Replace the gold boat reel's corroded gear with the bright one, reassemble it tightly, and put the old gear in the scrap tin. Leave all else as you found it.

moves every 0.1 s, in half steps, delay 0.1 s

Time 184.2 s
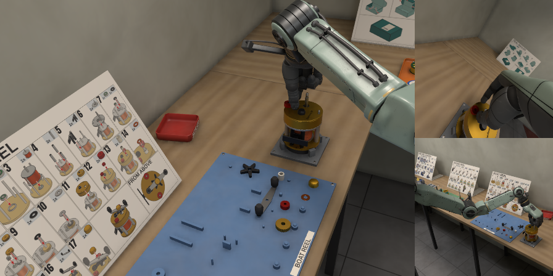C537 R542629457500600501542499591009t515536648i521576650m508553590r487549580e575584353

Rt506502500
Rt506501500
Rt504500500
Rt503500500i500499500
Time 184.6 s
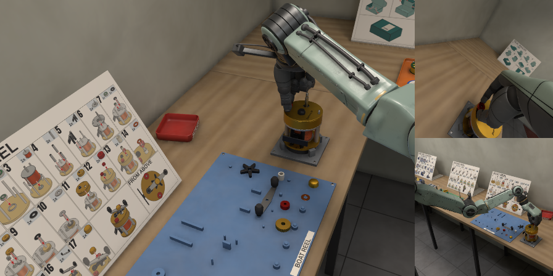C537 R538629455501600502542498591006t517539648i521576650m508553590r487549580e573584352

Rt501499500i500496500
Ri500496500
Rt500499500i500495500
Rt501502500i501498499r500500499
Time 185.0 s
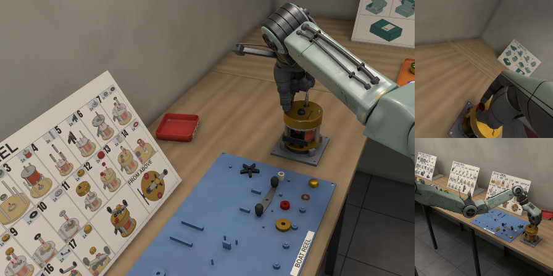C537 R538629455500600502542498591007t519537648i521574650m508553590r487549580e573584352

Rt501506499i501495498m500500497r500500497
Rt501508499i501494498m500500496r500500496
hold
Ri501493498m500500496r500500497
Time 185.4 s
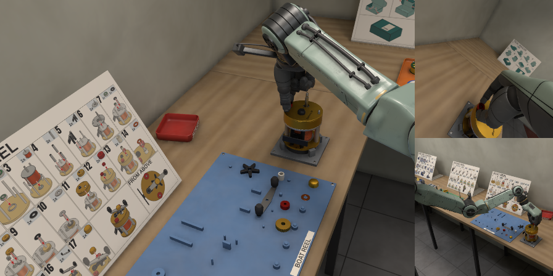C537 R538629455500600502542498591006t519538648i521573650m508553588r487549578e573584353

Rm500500496r500500497
Rm500500496r500500497
R500500500m500500496r500500497
Rm500500496r500501497
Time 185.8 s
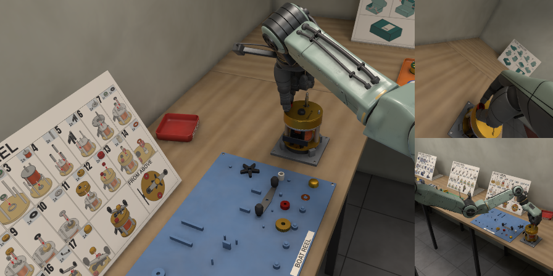C537 R538629455500600502542498591005t519538649i521572650m508553582r487549573e573584353

hold
Rt501507498m500500497r500501497
hold
Rm500501497r500501498
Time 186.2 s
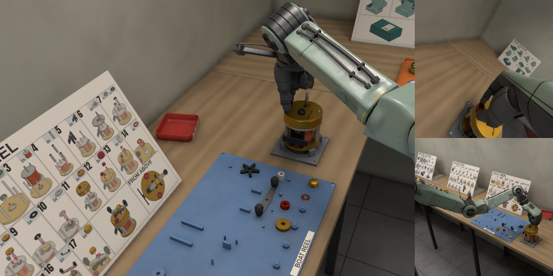C537 R538629455500600501542498591005t519538649i521572650m508553578r487550570e573584353

hold
hold
hold
Rt501503499i501497499m500500502r500500501
Rt500496500i501504500m500500503r500499502
